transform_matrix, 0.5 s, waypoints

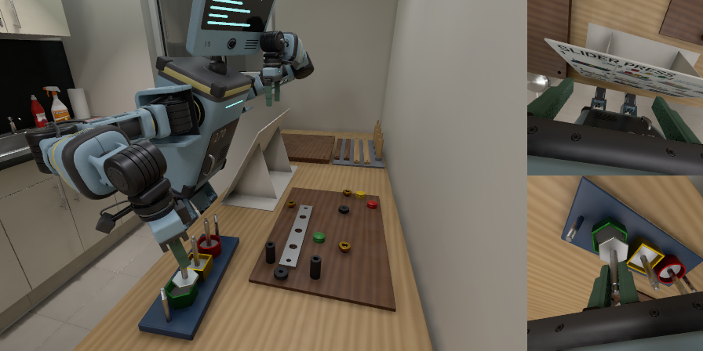R 291 -639 114, 14 17 -98, -75 66 1, 11. L 289 76 313, 0 0 -100, 0 -100 0, 110. Base. Camera 583 -1018 478, -28 88 -39, 96 29 -3
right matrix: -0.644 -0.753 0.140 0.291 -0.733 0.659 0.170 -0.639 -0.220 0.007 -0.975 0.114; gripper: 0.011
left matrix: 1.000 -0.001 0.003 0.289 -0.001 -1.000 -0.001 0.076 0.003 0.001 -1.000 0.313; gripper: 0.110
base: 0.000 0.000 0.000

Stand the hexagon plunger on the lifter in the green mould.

right matrix: -0.640 -0.758 0.127 0.283 -0.740 0.652 0.167 -0.645 -0.209 0.013 -0.978 0.111; gripper: 0.007
left matrix: 1.000 -0.001 0.003 0.289 -0.001 -1.000 -0.001 0.076 0.003 0.001 -1.000 0.312
